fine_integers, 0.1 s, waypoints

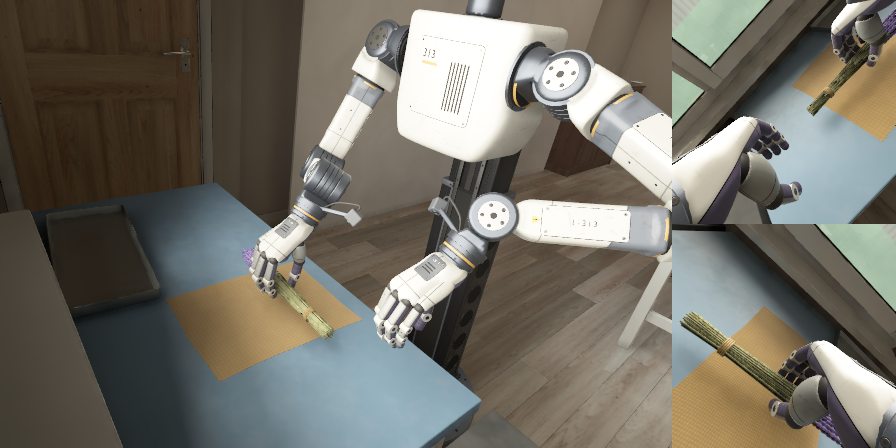R 498 7 48, 0 0 -100, 100 6 0, 29, tips 15 25 124, 21 69 125, 4 69 125, -12 69 122, -27 67 109. L 423 253 99, 0 0 -100, -97 24 0, 48, tips 15 -16 124, 21 -78 125, 4 -78 125, -12 -79 122, -28 -81 109. Base. Camera 895 590 556, -59 -67 -45, -78 61 11
49800,721,4847,-21532,-22838,43,2893,1530,2462,12421,2121,6858,12478,402,6852,12487,-1213,6893,12172,-2724,6660,10941,42344,25263,9889,-19313,24767,-33,4758,1476,-1558,12435,2098,-7807,12517,412,-7824,12482,-1243,-7882,12163,-2796,-8069,10893,0,0,0

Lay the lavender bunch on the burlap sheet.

49786,668,4858,-21512,-22841,31,1400,1395,3655,12128,2107,6235,12334,409,6580,12407,-1189,6739,12141,-2760,6596,10925,42344,25261,9893,-19312,24766,-33,4769,1520,-1461,12453,2095,-7826,12518,412,-7838,12486,-1245,-7865,12161,-2795,-8074,10891,2,5,0
